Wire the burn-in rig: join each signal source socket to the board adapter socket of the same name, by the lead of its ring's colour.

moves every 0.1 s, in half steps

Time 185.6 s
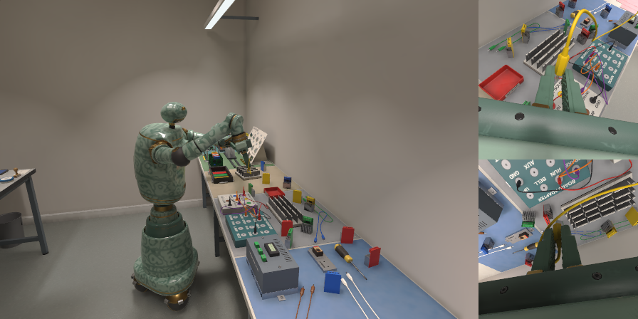C516 R510600565532595499504500600010e432587563 L500605657562544435426504432011e470614757

hold
hold
R497538501e493528490 L500514500
R498582499 L500534500
R499608497 L501550498
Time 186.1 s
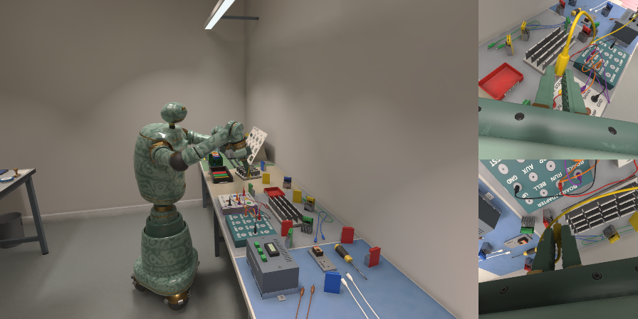C516 R510612565531595499504500600010e430593561 L500610657562544435426504432011e470617757

R496614498502500501500 L501554498500502500500
R496616500 L500550500502502501500
R496620500 L500546500
R497620501 L500538500
R497614501 L498526499
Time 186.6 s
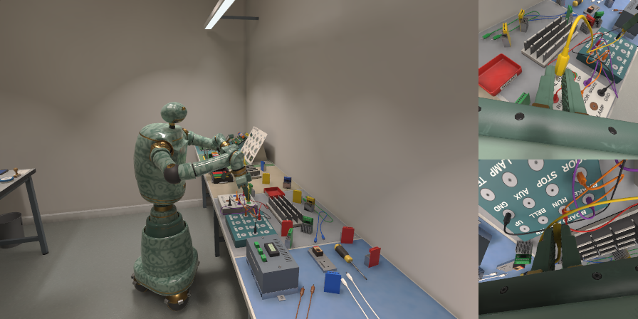C516 R510645565531595499504500600010e423606557 L500622656561545435426504433011e467625759

R496598500 L497514501
R497578501
R497554501
R499534502
R499516502
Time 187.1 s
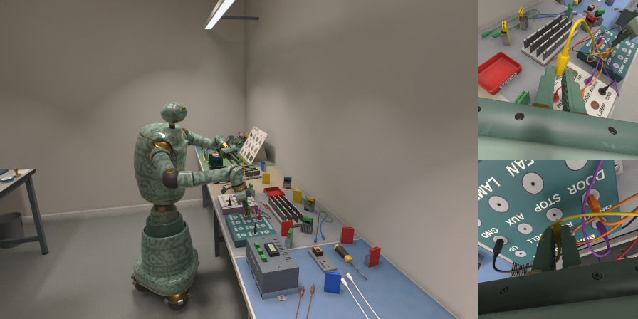C516 R510662565531595499504500600010e421613556 L500624656561545435426504433011e467626760

hold
hold
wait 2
R498498499500528500500
R498498499500558500500
R500498500498570499500
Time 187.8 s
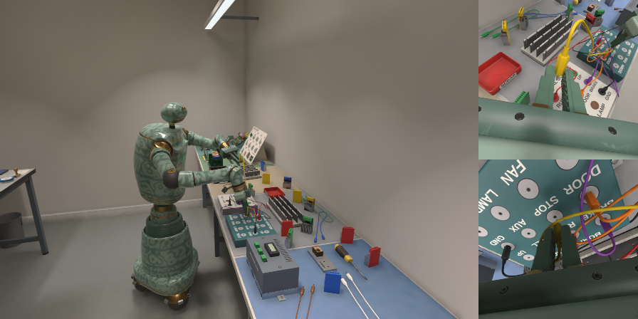C516 R510662565530595493525499597010e422613557 L500623656561545435426504433011e467626760

R500498500498570499500
R500498500500570500500
R498498499500564500500
R498498499500540500500
hold
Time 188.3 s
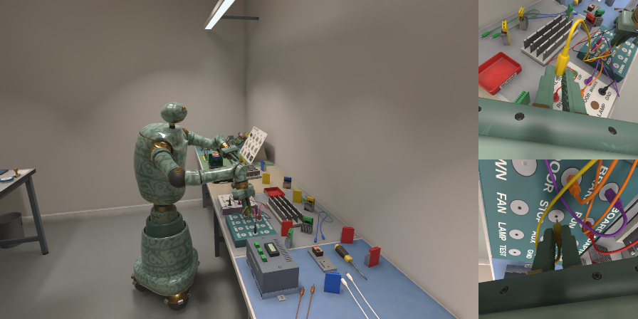C516 R510662565521595478573500568010e428613560 L500624656561545435426504433011e467626759

hold
R499498502
hold
hold
hold
R502502496
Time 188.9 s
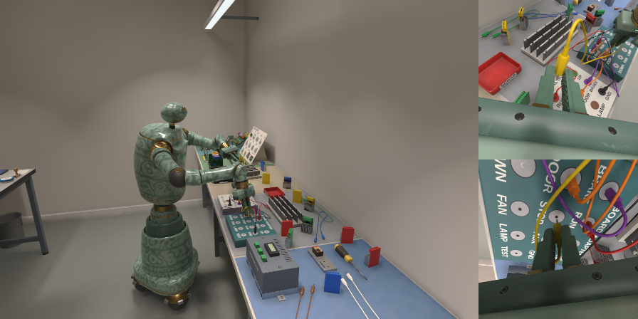C516 R510662565521595478573500568010e428613560 L500623656561545435426504433011e467626760

R503504493
R502506495
R501510498
R500514500
R497516501
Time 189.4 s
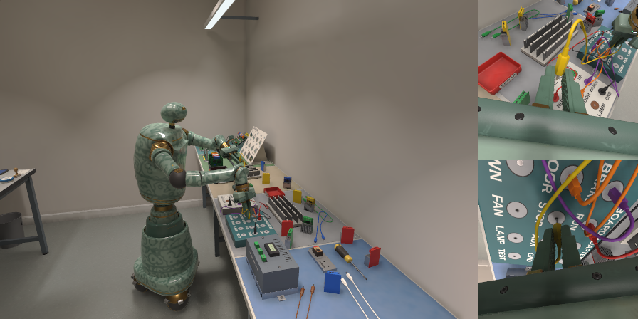C516 R510665564521595478573500568010e428614560 L500623656561545435426504433011e467626760

hold
R498506499
hold
hold
R500506500
R500512500
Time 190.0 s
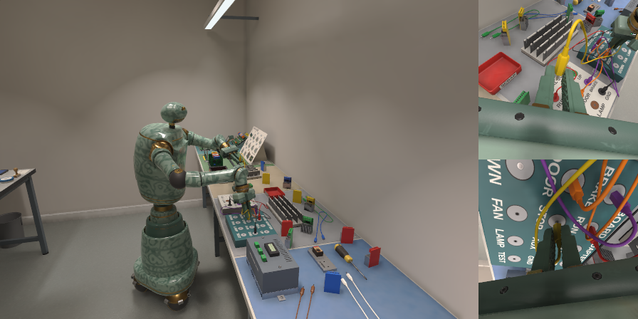C516 R510666564521595478573500568010e428614560 L500623657561545435426504433011e467626760

R501524498
R502534496502500501500
R502532496
hold
hold
hold
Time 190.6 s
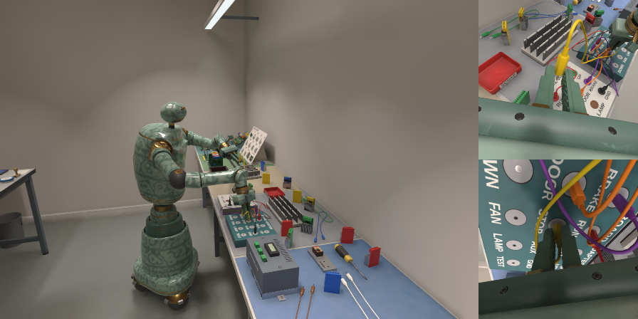C516 R510668564521595478574499568010e428615561 L500623657561544435426504433011e467626760

R499510497
R498498499500500500517
R498496499498500499500
hold
hold
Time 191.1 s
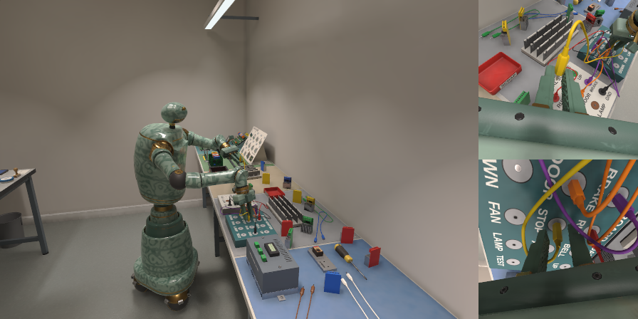C516 R510668564521595477573500568027e428615560 L500623657561545435426504433011e467626760

R498490499500500500513
R500452500
R500408500e506458496
R498380505501492503500e508450497
R494370517504480506500
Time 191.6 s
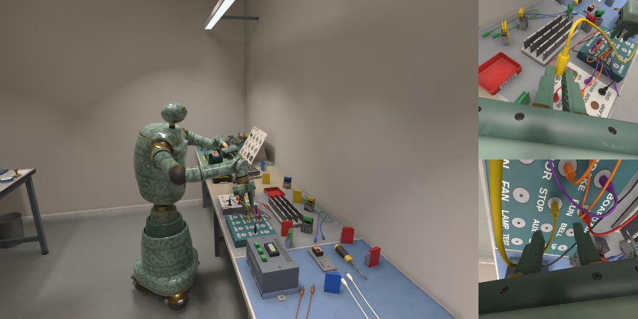C516 R510651564521595478572500570040e429608560 L500623656561545435426504433011e467626760

R492384547507458510500
R485402581510436511500
R478432613515418511500
R474456631516408507500
R473470637518404504500
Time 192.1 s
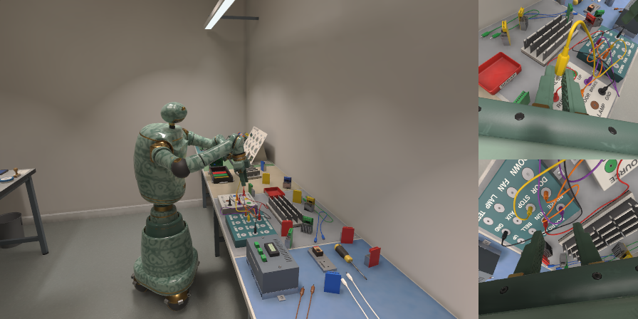C516 R505629587520598501519495598040e432601561 L500623656561545435426504433011e467626759

R472474641519402497500 L504502495
R472476641519408491500 L522516475
R473476642520416489500 L543532454
R490484638517432488500e549524542 L547536449
R508492629514450489500e559526555 L540530459501500498500
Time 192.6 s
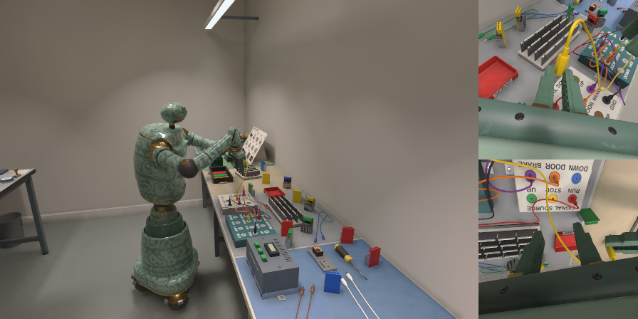C516 R500623624516594530443484580040e441604568 L508629648561545435426504433011e467627753

R523502600507472494500e554518555 L522516479
R530508564e539508544
R519506531e520506524 L498500499
R507502510
hold
